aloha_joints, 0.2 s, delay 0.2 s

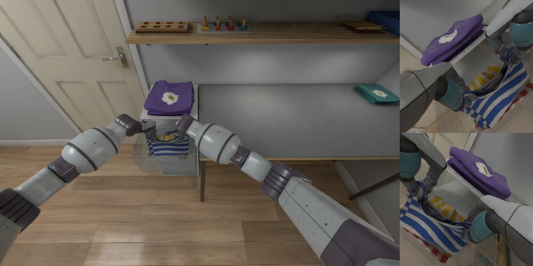R joints 60 12 -62 76 16 -63 47, 775 105 752, 0 1 -100, 98 20 0, 0, tips 21 45 154, 30 64 155, 4 65 154. L joints 51 43 -48 85 40 -50 23, 772 285 754, -1 -1 -100, -98 20 1, 0, tips 21 -45 154, 30 -64 155, 3 -62 154. Torso joints 521. Base. Head 0 49. Camera 164 0 1492, 66 0 -75, 0 -100 0
[0.893, 0.748, -0.838, 1.484, 0.690, -0.871, 0.408, 0.00, 0.021, -0.045, 0.154, 0.030, -0.064, 0.155, 0.003, -0.062, 0.154, 1.049, 0.201, -1.089, 1.325, 0.285, -1.102, 0.828, 0.00, 0.021, 0.045, 0.154, 0.030, 0.064, 0.155, 0.004, 0.065, 0.154, 0.521, 0.000, 0.000, 0.000, -0.001, 0.850]

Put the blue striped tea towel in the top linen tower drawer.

[0.911, 0.702, -0.847, 1.389, 0.695, -0.830, 0.364, 0.00, 0.026, -0.087, 0.134, 0.028, -0.036, 0.142, 0.007, -0.050, 0.147, 1.057, 0.169, -1.087, 1.223, 0.282, -1.034, 0.807, 0.00, 0.027, 0.087, 0.134, 0.028, 0.036, 0.142, 0.007, 0.053, 0.148, 0.521, 0.000, 0.000, 0.000, 0.000, 0.848]
